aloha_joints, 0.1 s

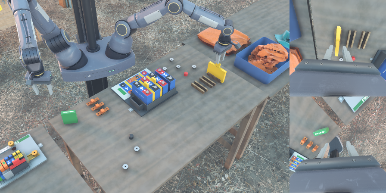R joints 5 7 -8 111 -22 59 18, 372 -330 217, 0 0 -100, -34 -94 0, 57. L joints 44 41 -18 53 1 71 -36, 386 677 146, 0 0 -100, 34 -94 0, 31. Torso joints 584. Base. Camera 1472 -210 1213, -65 24 -72, 35 94 0
[0.763, 0.712, -0.315, 0.925, 0.010, 1.236, -0.630, 0.28, 0.091, 0.122, -0.135, 1.937, -0.384, 1.032, 0.315, 0.52, 0.584, 0.000, 0.000, 0.000]

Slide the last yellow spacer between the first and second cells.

[0.768, 0.719, -0.313, 0.941, 0.012, 1.213, -0.633, 0.28, 0.091, 0.122, -0.134, 1.936, -0.384, 1.032, 0.315, 0.52, 0.584, 0.000, 0.000, -0.001]
